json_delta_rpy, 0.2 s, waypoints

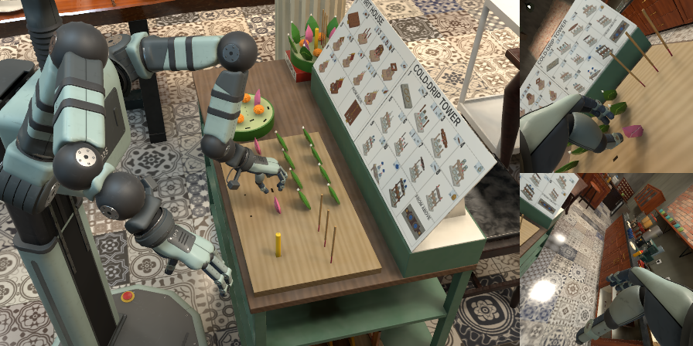R 443 -333 438, 0 0 -100, 100 0 0, 81, tips 13 -10 103, 18 89 104, 3 90 105, -11 90 102. L 444 214 113, 16 8 -98, -88 -44 -18, 24, tips 13 -21 105, 20 -58 105, 6 -57 105, -8 -34 55. Base. Camera 695 -876 1214, -19 71 -68, 97 24 -2

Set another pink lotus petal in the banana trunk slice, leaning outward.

{"right": {"position": {"x": 0.1, "y": 0.3, "z": 0.1}, "rotation": {"roll": -0.1, "pitch": 0.0, "yaw": 0.0}}, "left": {"position": {"x": 2.6, "y": -5.2, "z": -8.5}, "rotation": {"roll": 0.0, "pitch": -0.1, "yaw": -0.1}, "thumb": {"thumb_x": 0.1, "thumb_y": -0.1, "thumb_z": 0.0}, "index": {"index_x": 0.0, "index_y": 0.3, "index_z": 0.0}, "middle": {"middle_x": 0.0, "middle_y": -0.1, "middle_z": 0.0}, "ring": {"ring_x": 0.0, "ring_y": 0.0, "ring_z": 0.1}}, "base": {"forward": 0.0, "left": -0.1, "turn_left": 0.0}}
